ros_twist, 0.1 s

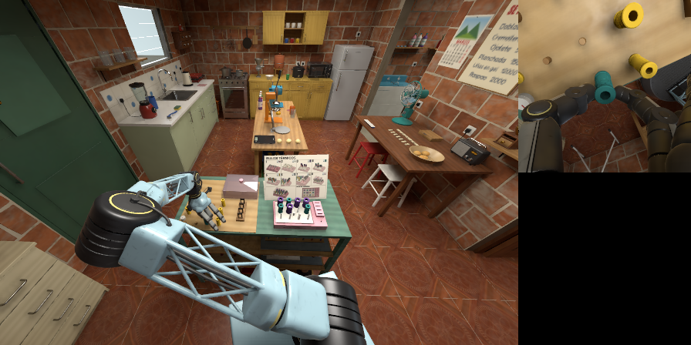R 660 322 939, -6 -6 -100, -73 -68 9, 22, tips 0 -24 175, 30 114 166, 0 22 177, -30 116 164. Base. Head -15 41. Camera 22 182 1766, 73 -20 -65, -27 -96 0

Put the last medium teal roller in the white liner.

twist: {linear: {x: -0.003, y: -0.019, z: 0.175}, angular: {x: -0.01, y: -0.01, z: -0.09}}
gripper: {position: 0.007}
thumb: {thumb_x: 0.000, thumb_y: 0.000, thumb_z: 0.000}
index: {index_x: 0.000, index_y: -0.028, index_z: 0.009}
middle: {middle_x: 0.000, middle_y: 0.000, middle_z: 0.000}
ring: {ring_x: 0.000, ring_y: -0.024, ring_z: 0.006}
cmd_vel: {linear: {x: 0.000, y: 0.000}, angular: {z: 0.00}}
head: {pan: 0.00, tilt: 0.00}
